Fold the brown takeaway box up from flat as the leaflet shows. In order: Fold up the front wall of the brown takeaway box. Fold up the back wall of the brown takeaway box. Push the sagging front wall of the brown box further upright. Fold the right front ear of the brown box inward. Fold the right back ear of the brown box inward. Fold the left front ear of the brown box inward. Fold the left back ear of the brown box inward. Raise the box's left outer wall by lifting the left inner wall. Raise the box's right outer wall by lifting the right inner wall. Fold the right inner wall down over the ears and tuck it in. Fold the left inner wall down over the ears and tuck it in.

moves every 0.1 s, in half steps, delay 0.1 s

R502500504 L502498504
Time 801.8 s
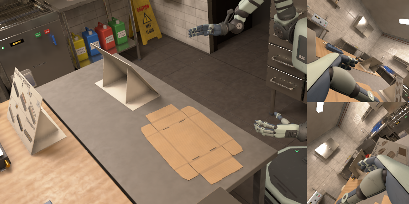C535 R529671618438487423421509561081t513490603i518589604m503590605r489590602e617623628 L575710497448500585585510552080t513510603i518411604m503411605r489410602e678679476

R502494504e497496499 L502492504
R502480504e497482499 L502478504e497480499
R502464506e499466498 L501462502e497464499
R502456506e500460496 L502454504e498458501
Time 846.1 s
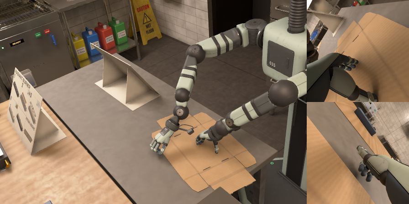C535 R472772532485599492415483450000t554580567i519557582m505559587r489555583e522693607 L524769531497600500561502421079t513504604i518412605m503414606r490412602e583673486

R499526503 Lt500504500m499500502
Lm499499502
hold
Rm499500502 Lt500501500
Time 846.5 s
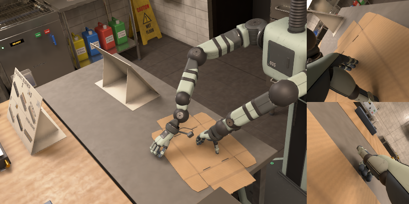C535 R472775532484598491415482450000t554580567i519557582m505558585r489555583e523695606 L524769531497600500561502421080t513508604i518412605m503413605r490412602e583674486

hold
R509512507 Lm500499502
R519510514
R527512517m500500502
R527512517
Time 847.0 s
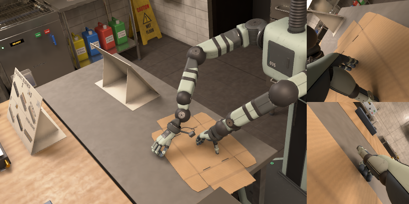C535 R474775533484598491415482450000t554580567i519557582m504559586r489555583e522695607 L524769531497600500561502421080t513509604i518412605m504413605r490412602e583674486

R523512514505500491500m500498502
R518512512510498483500 Lm499498502
R515510509513498479500m501491500
R512512508513500479500m501489499
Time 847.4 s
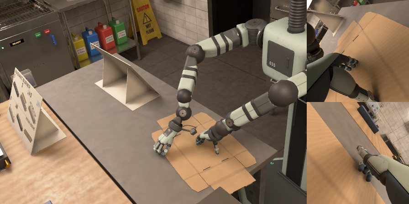C535 R477774534490599494415488449000t554580567i519557582m503567589r489555583e522693609 L524769531497600500561502421080t513509604i518412605m504413605r490412602e583673485

R512514508510500483500m501487498
Rm501486497
Rm501484496 Lt500500499m498498502
Rm500483495 Lm498497502
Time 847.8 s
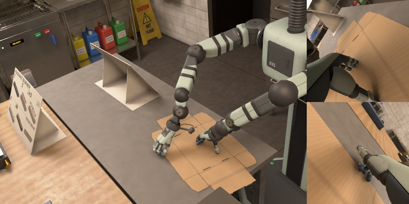C535 R477773535497600498414496450000t554580567i519557582m504567590r489555583e522692606 L524769531497600500561501421080t513509604i518412605m504413605r490412602e583673485

Rm500482494
R517514508m500481493 L509534496
R515512509504498494500m500481492 Lt500499500
R516506506505498491500m500481491 Lt500497501
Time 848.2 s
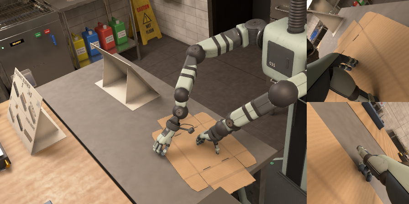C535 R477773535497600499414497450000t554580567i519557582m504564589r489555583e522692606 L524769531497600500561502421080t513509603i518412605m505412605r490412602e583673485

R515502504506498489500m500482490 Lt500496501m496497503
R514496503506500489500m502483490 Lt500496501
R514492503506500489500m503484489 Lt500495501
R515490504509500485500 Lt499497501
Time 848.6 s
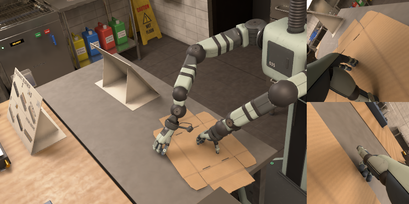C535 R477772536503600502414503450000t554580567i519557582m501560589r489554583e522690604 L524769531498600500560502420080t513507603i518412605m507412605r490412602e583673485

R516490502510498483500m502485489 Lt499497500
R516496502507498486500 Lm494498502
Lt499498500m493498502
Lt499497501
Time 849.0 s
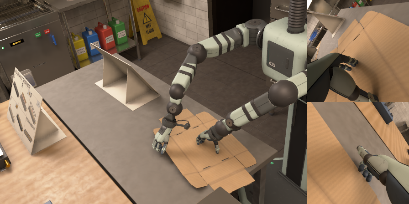C535 R477769536511599507415513450000t554580567i519557582m501558585r489554583e523688600 L524769531498600500560502420080t513506603i518412605m507412605r490412602e583673485

Rm503487493 Lm492498502
Ri499500501m503487494 Lt500497501
Lm492498502
Rm500487495 Lt500498500m491498502
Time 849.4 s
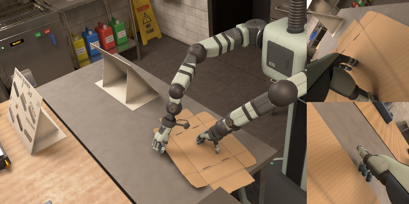C535 R477769536512599507415513450000t554580567i519557582m505555583r489554583e523688600 L524769532498600500560501420080t513506604i518412605m506412605r490412602e583673485

Rm500502503 Lm491500502
R496502502m500509506
R498492505497502508500i501500500m500510506e493498520 Lt502500500m493502502
R503478512493504514500i500500499m500507504e486490549
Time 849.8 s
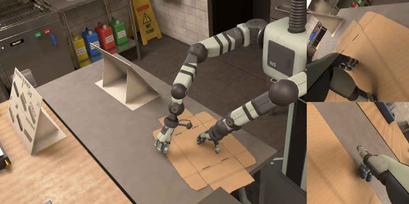C535 R480770536511599507415513449000t554580567i519557583m505552584r489554583e523688600 L525769532498600500560501420080t511505603i518412605m503410605r490412602e583673486

R518464527488500518500m499505502e481482578 Lt503499500m494502502
R537458541485496522500 Lt503498501m494503502
R554456551485492522500 Lt503498501
R565460555487488516500 Lt503498501
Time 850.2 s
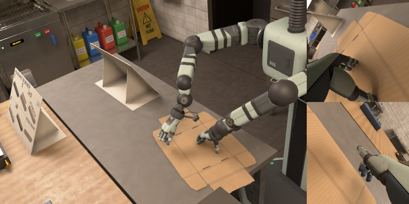C535 R487760544494600497415493448000t554580567i519557582m504558587r489554583e519683620 L524769532498600500560501420080t512506603i518412605m503411605r490412602e583673486

R569462553488484514500 Lm494503503
R569464553490484513500e512488593 Lt504498500m494503503
R566466552490486513500e515494590 Lt504499500
R559470546492486512500e521500580 Lm494504503
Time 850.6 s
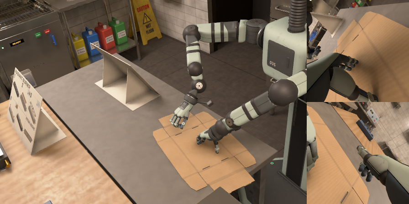C535 R499752554485598489421481441000t554580567i519557582m504558587r489554583e521680636 L524769532498600500560501420080t513505604i518412605m503411605r490412602e583673486

R539482529e515502550
R514494512499496503500e504498520
Lt501499500m495504503
Lt498501501
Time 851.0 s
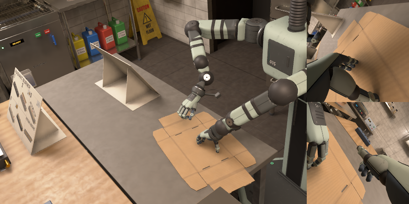C535 R506749559481597485426475437000t554580567i519557582m504558587r489554583e524680647 L524769532497600500560501420080t515506603i518412605m503412605r490412602e583673486

hold
Lt497502500
R497504497
R496504495
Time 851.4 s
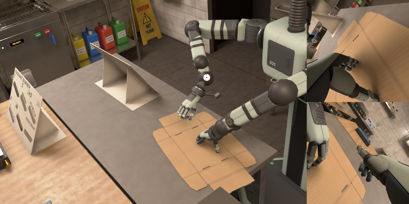C535 R506749559481597485426476437000t554580567i519557582m504558587r489554583e524680647 L524769532498600500560501420080t514506604i518412605m503412605r490412602e583674486

Lt498501499m496504502
Lt498501499
Lt498500499
Lt499498500
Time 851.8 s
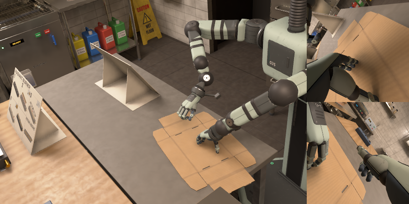C535 R506749558481597485426476437000t554580567i519557582m504558587r489554583e523680646 L524769532498600500560501420080t513507603i518412605m503412605r490412602e583674486

Ri500500501 Lt499497501
Rt507491506i499502509m500498499r500499499 Lt499496501
Rt510467522i498512520m500490493r500493495 Lm496504503
Rt494440534i495525521m500484487r501485487
Rt462423532i495528512m501481482r502482478 Lt500497500
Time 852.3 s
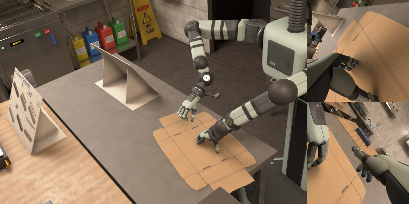C535 R506749558481597485426476437000t563565578i518564597m504553583r489551580e523680646 L524769532498600500560501420080t513506603i518412605m503411605r490412602e583674486

Rt454439520m501487483r502486479
Rt461461504i498509499
Rt479482497m501498493 Lt500498500
Rr500499497 Lm496505503
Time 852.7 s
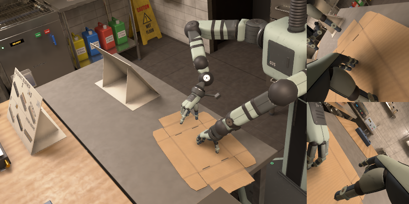C535 R506749558481597485426476437055t519495605i513589604m505537565r491534558e523680646 L524769532498600500560501420080t513506603i518412605m503411605r490412602e583674486

Rt496498499i500499500 Lm496506504
Rt499507500i500496501 L503518492492498492500
Rt500510497i500493502 L501492493496500495500
Rt500513491i500491498 L482482488498500496500t500502501
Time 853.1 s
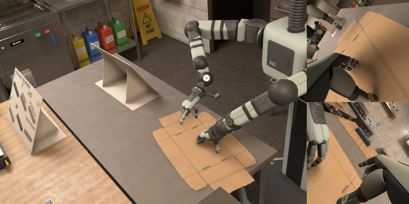C535 R506749558481597485426476437055t513494604i513587604m506537562r491534556e523680646 L524769532498600500560501420080t513505603i518412605m503411606r490412602e583673486

Rt500512488i500489493 L457484481498502496500t500504501m498505501
Rt500510490i500489489 L447490477498502496500m501498498
Rt500505494i500491488 L444496476t500502500m502496497
R524504500500498500500t500503499i500498500 L448502476498500496500
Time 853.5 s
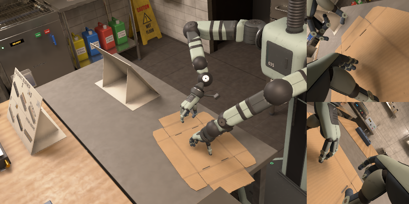C535 R505749558481597485426476437033t513509592i513572597m506537562r491534555e523680647 L515767527500600500559500419080t513508604i518412605m501416607r489412602e581673488

R556512498503492497500t500512497i501489500m500500498r500500498 L457514477498502496500m502497498
R585518496505488496500t500501499i500499497m499500500r501500500 L476526480496502495500
R600520494505486496500t500505499i501493496m500500499r500500499 L495536485494500496500
R603524497505486496500t501510498i502489493m500500498r500501498e489522464 L505536487492498497500
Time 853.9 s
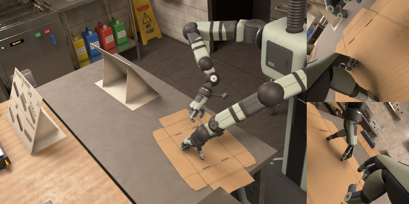C535 R521752558484598486430479432024t513515590i514566592m505537562r492534555e522681643 L507769524502600498558497419080t512509604i518412605m505412603r489412602e577681495

R598530499506486493500t499496500i499503499m500500501r500500501 L509536490m498500502
R583542506504488494500t500495500i499505499 Li500501500m497501503
R568554512503494497500t499490501i498509501 Li500502501m497502504
R555558516503498497500e508554514 Lm497502505
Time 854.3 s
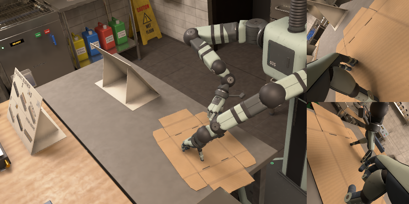C535 R538759559488599487435483426025t513514590i513566591m505537562r492534555e521685637 L507769523500600499558499419080t513509604i518412604m506411602r489412602e577682495

R528546510t500498500e511538519 Lm496502505
R507536506e507522510 Lm496502505
R498532501e501514491 Li499502500m495503504
R495532498e498512479 Li500501500
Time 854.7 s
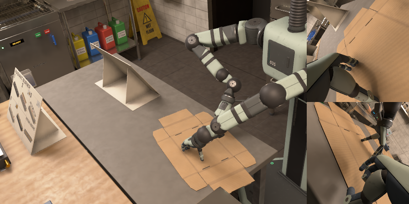C535 R544768562490599489435485425029t513511591i513568591m505537563r492534556e523694639 L507769523499600499558500419080t513509604i518413605m506411604r489412602e577682494

R492532497e499510477 Li500499500
R493522499e499510483 Lm494503504
R491516499501500502500
R490516498t501498501 Lm494504503
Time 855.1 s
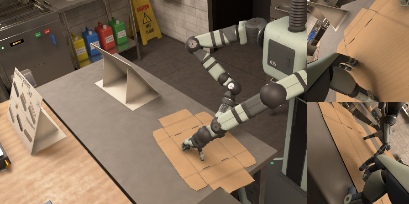C535 R545772562489599489435484426027t512513590i513568591m505537563r492534556e522696636 L507769523499600499558500418080t513509604i518412605m505411605r489412602e577682494

Rt501497501 L504536494m494504503
Rt501496501
Rt502495501 Lm494505503
R481512491498500501500t502494501
R472510486496500502500t502493501 Lm493505502
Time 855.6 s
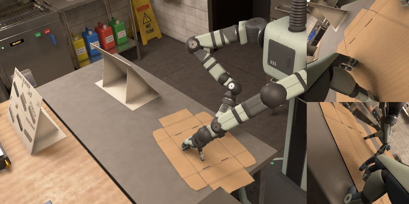C535 R545772562489599489435485425026t512514590i513568591m505537563r492534556e522696636 L507769523499600500558500418080t513509604i518412605m504411606r489412602e577682494

R465510485495500504500
R462512484492500506500
R466514486
R474516490497500503500
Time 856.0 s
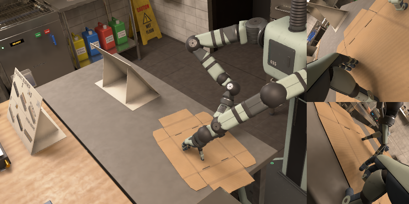C535 R541771560487598485436481426032t514508591i513568591m505537563r492534556e522695636 L507769524499600499558500418080t513509604i518412605m503412605r489412602e577682495

Rt499500500
Rt498502500
Rt497502500
Rt497503500
Lm496505502
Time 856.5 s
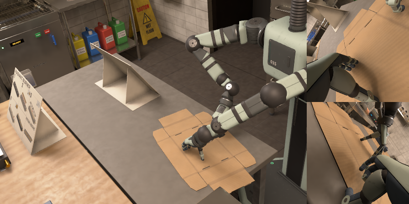C535 R541771560487598485436480426032t515508591i513568591m505537563r492534556e522695635 L507769524499600499558500418080t513509604i518412605m503412605r489412602e577682495

R479510492t496503499
R482502493
R483492492497500503500
R488484492495500504500 Lm498506503
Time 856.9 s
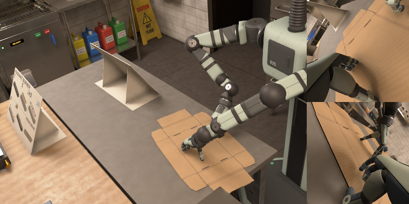C535 R539771560486598486436480426030t513510591i513568591m505537563r492534556e522694635 L506769523499600499558500419080t513509604i518412605m501411604r489412602e577682495

R492480491493500505500t498502499
R492480492492500506500t498503499 Lm499506504
R493486494
Lm500507504
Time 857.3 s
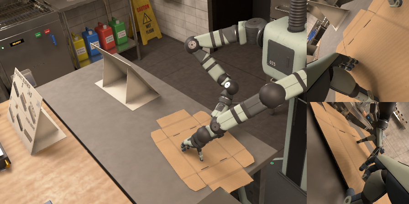C535 R539768559484597482437476427031t512509591i513568591m505537563r492534556e522695634 L506769523499600499558500419080t513509604i518412605m501411604r489412602e577682495

R493496494498500501500t498504498
Lm501508504
hold
Lm501508503
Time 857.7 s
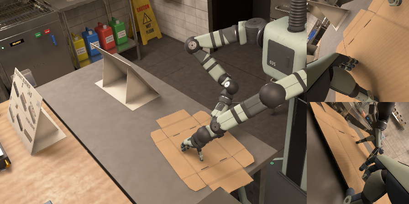C535 R539767559483597482437475427030t512509591i513568591m505537563r492534556e522695634 L506769523499600499559500419080t513509604i518412605m501411605r489412602e577682495

R489492494493498505500t499505497 Lm502509503
R481484495487496510500
R476474495480496515500
R475464491476498519500e519552524 Lm503510503
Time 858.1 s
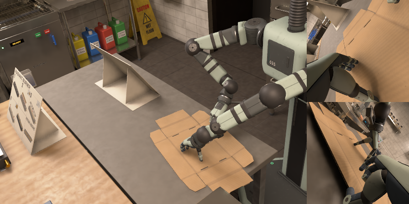C535 R537765559479595476440469427030t514510591i513568591m505537563r492534556e522697633 L506769522498600499559500419080t513509604i518412605m500410605r489412602e577682495

R471460489475500522500e521550534
R465460485476502519500e517530534 Lm504511503
R455468476489500509500t497504498e497476519 Lm504512503
R446482467503500497500t496504498 Lm505513503
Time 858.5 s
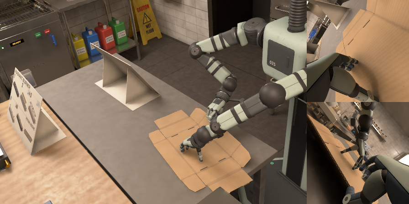C535 R532756557469587462445451433027t514512590i513568591m505537563r492534556e525704640 L506769522498600498560500420080t513509604i518412605m499410605r489412602e577682495

R440490463510500489500t496502498e470378487 Lm506513502
R445496469514500487500t497500499e474370474 Lm506513502
R455502480516500487500e489382464 Lm506513502
R461506484518502486500t499499499e494404457 Lm506514503
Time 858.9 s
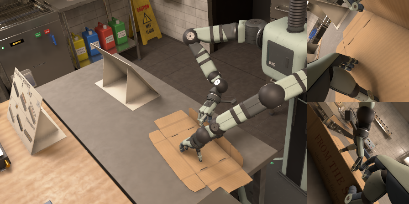C535 R522756551476592471442462428026t512514590i513568591m505537563r492534556e520680635 L505769522498600499560500420080t513509604i518412605m501410604r489412602e577682495

R459512485521502482500t499498500e499420448 Lm507514503
R456520484523502482500e501442443 Lm507515504
R462518488520504485500t499498500 Lm507516504
Rt499498500 Lm507516504
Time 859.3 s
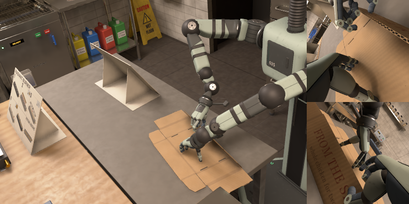C535 R515759549486597483438478425028t512512590i513568591m505537563r492534556e520669627 L505769522498600498560500420080t513509604i518412605m502410604r489412602e577682495

R491502499 Lm507517503
Lm507518503
hold
R491500499500498500500 Lm507519503
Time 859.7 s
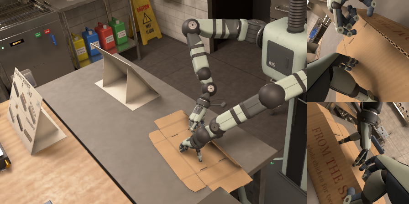C535 R514760548488598485437481425029t513510591i513568591m505537563r492534556e521667624 L505769522498600498560500420080t513509604i518412605m503410605r489412602e577682494

R484500498500496500500t499500499
R481500497 Lm506519503
Lm506520503
R509486505499500503500
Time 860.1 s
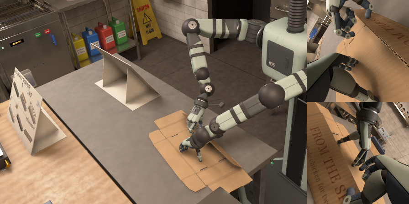C535 R512760548488598485438481424030t513510591i513568591m505537563r492534556e521667625 L505769522498600498561500420080t513509604i518412605m503411605r489412602e577682494

R533460516493500505500 Lm506520503
R531440532491504508500 L524518500494504487500
R504434549489512509500 L520488500496502491500
R469444559493518505500 L529462503498500496500
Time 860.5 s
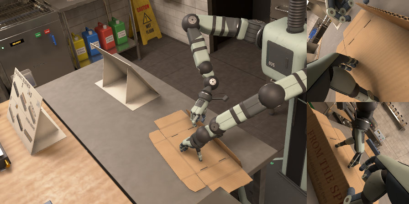C535 R516752553484597481438475426029t512511590i513568591m505537563r492534556e522664630 L505768523499600499560499420080t513509604i518412605m507417607r489412602e578681494

R444462561500522500500t501500500 L551442513503498503500m502506500e532440453
R450480546504518498500 L579440522507496506500m499490499
R475490522502510499500 L594448527509494505500m497486498
L597458528511494504500m497486498
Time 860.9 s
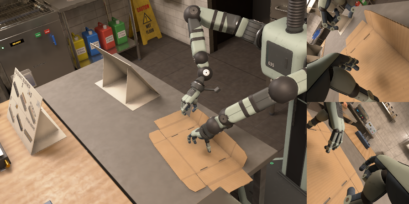C535 R506745564481597483429474435029t513511590i513568591m505537563r492534556e526659643 L517758526497600502562503422078t513509604i519412605m508425608r489412602e584670485

L591466528510496502500m498491498
L566476522505498502500m497495499
L531488511503498501500
hold
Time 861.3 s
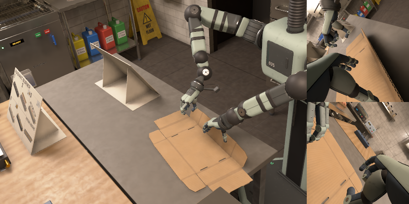C535 R506745564480597483429474435029t513511590i513568591m505537563r492534556e526658644 L533752531494600507564509424080t513509604i518412605m504413605r489412602e594661477

L502500499
hold
hold
L503498501
R506498499
